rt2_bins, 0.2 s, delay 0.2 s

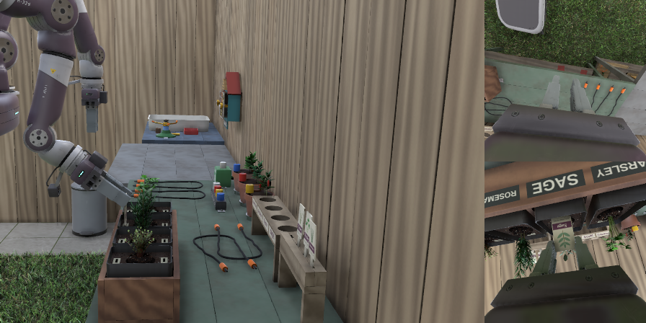R 409 -42 172, 80 1 -60, -1 100 1, 38. L 272 452 263, 0 1 -100, 0 100 1, 24. Base. Camera 510 -1255 495, 14 97 -19, 99 -13 4

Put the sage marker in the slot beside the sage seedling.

0 128 128 128 128 128 128 112 128 128 128 128 128 128 191 128 128 128
